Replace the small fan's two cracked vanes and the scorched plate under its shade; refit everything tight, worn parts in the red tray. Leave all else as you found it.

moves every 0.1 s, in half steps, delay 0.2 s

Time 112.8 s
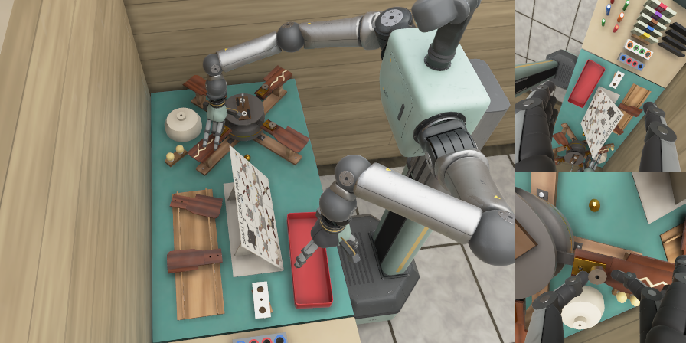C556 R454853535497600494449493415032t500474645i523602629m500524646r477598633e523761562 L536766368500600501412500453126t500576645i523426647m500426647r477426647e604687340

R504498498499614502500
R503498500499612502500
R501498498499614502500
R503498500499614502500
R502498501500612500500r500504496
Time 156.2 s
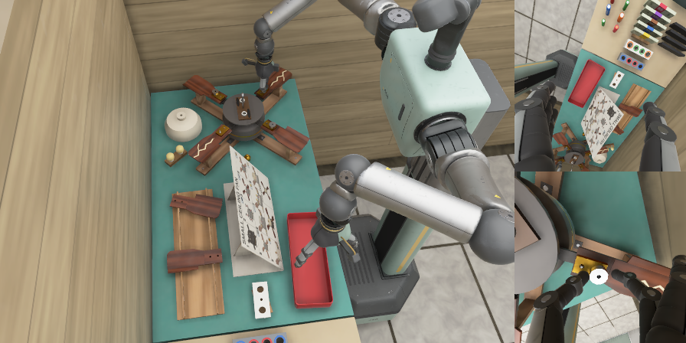C556 R499853596504600506543493590033t500474646i523601630m500524647r477601631e553735607 L536766369500600500412500453126t500576645i523426647m500426647r477426647e603687340

R499502504502618501500
R500500503500618500500e497506498
R503498500499616502500
R504496498500616503500r500503497
R506496499502616501500
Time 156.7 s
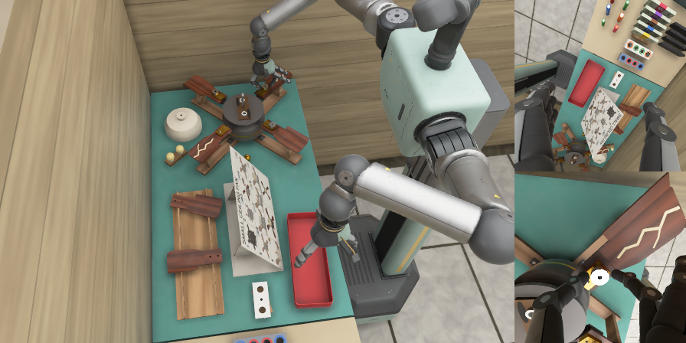C556 R499853596507600500600493505032t500474645i523603629m500524647r477601631e554738607 L536766369500600500412500453126t500576645i523426647m500426647r477426647e603687340

R504498498502616501500
R501500498500614500500
R500500500500616500500e511502505
R500498500502616501500
R502498497500614503500
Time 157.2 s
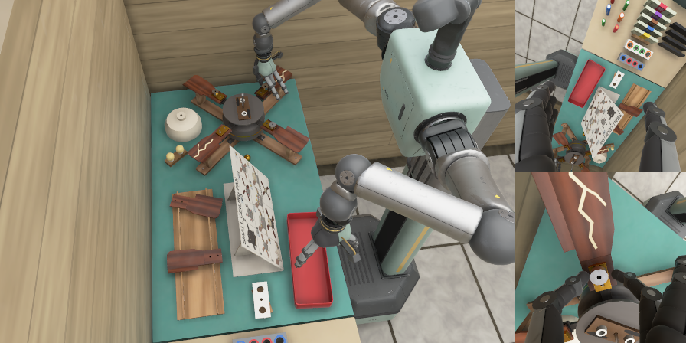C556 R499853596504600495560493420032t500474645i523603629m500524647r477601631e557740609 L536766369500600500412500453126t500576645i523426647m500426647r477426647e603687340

R506498499499616502500
R503498500499614502500
R503498500502616501500
R501498498502618501500e503498502
R502498497499618502500
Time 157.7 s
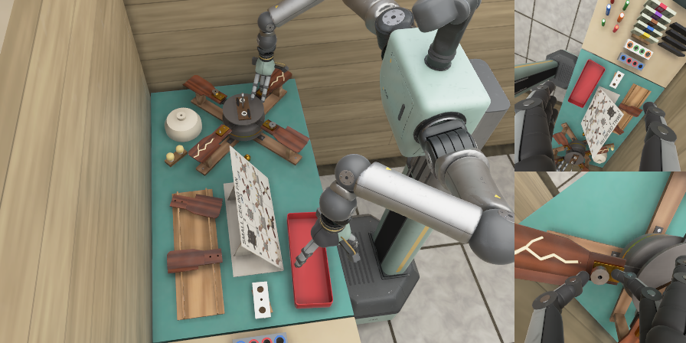C556 R499853596496600494449493414032t500474645i523603629m500524647r477601631e563740611 L536766369500600500412500453126t500576645i523426647m500426647r477426647e603687340

R501498498499616502500
R504498501500614500500
R501498498502616501500
R501498498502616501500
R501498498502614501500
